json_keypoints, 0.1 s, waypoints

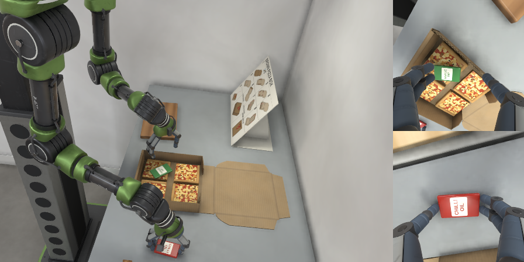R 399 -326 836, 0 0 -100, -99 13 0, 75, tips 0 -45 145, 12 47 146, -12 46 145. L 331 49 917, 0 0 -100, 79 61 0, 90, tips 0 54 145, 12 -53 147, -12 -52 147. Base. Camera 442 -905 1828, 1 77 -64, 99 7 9
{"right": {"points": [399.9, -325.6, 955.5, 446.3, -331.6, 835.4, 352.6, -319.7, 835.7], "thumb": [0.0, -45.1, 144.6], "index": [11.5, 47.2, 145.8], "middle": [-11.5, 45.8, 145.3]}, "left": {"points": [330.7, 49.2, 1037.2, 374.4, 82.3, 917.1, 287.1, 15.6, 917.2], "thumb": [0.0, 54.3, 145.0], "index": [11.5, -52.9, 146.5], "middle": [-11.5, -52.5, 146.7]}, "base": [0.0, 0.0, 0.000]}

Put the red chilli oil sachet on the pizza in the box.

{"right": {"points": [398.7, -326.3, 954.3, 438.3, -331.3, 834.3, 359.1, -321.2, 834.4], "thumb": [0.0, -39.8, 144.7], "index": [11.5, 44.4, 146.6], "middle": [-11.5, 39.0, 145.2]}, "left": {"points": [330.9, 48.6, 1037.1, 374.6, 82.8, 917.2, 287.3, 14.7, 917.0], "thumb": [0.0, 54.6, 144.9], "index": [11.5, -53.0, 146.4], "middle": [-11.5, -53.5, 146.5]}, "base": [-0.3, -0.1, 0.000]}
